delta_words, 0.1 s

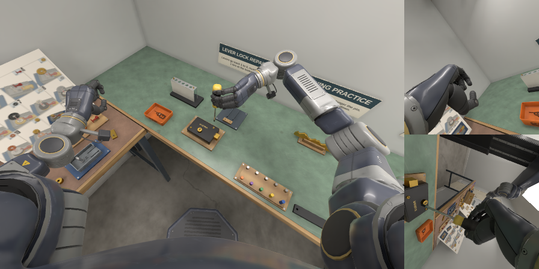R 54 405 405, -88 38 28, -29 4 -96, 25, tips 14 26 124, 21 65 126, 4 66 125, -13 65 121, -28 63 109. L -338 387 395, 1 64 77, 0 77 -64, 6, tips 18 -32 107, 18 -62 108, 7 -43 74, -10 -40 66, -21 -39 60. Base. Head 3 58. Camera 637, 0 85 53, 100 0 0

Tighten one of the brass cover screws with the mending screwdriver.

R left 1 down 24 near 1 tipnear 1 close 15t499533487i500479492m500490496r500496499l500498500 L right 0 open 1t500500500i500500500m500500500r500500500l500500500 B500500500
